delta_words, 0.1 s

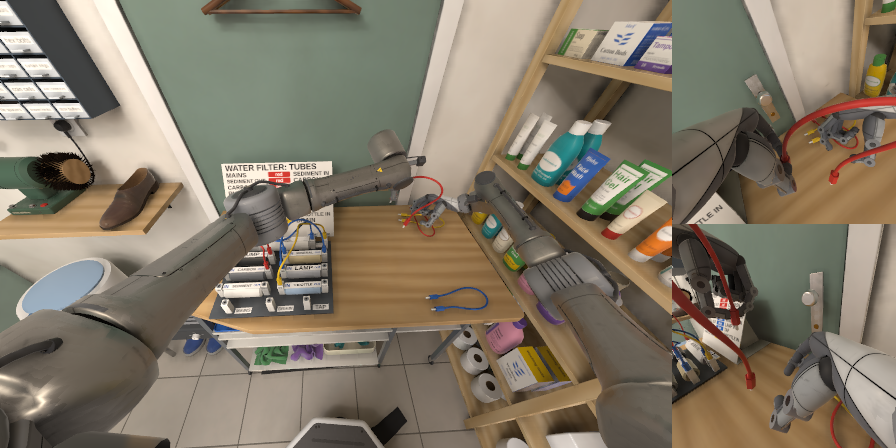R 294 553 609, -66 72 -22, -41 -10 91, 20, tips 16 26 122, 17 76 124, 7 47 80, -11 44 71. L 194 454 615, 20 98 -10, -14 -7 -99, 1, tips 18 -38 122, 19 -62 123, 7 -49 68, -11 -47 60. Base. Head 3 43. Camera 1534, 0 69 73, 100 0 0

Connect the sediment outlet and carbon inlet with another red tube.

R left 29 up 6 near 17 tipaway 1 ccw 5 tipleft 1 open 1t500500500i500500500m500500500r500500500 L up 1 tipaway 0 close 1t502472486i506525484m500500500r500500500 B500500500
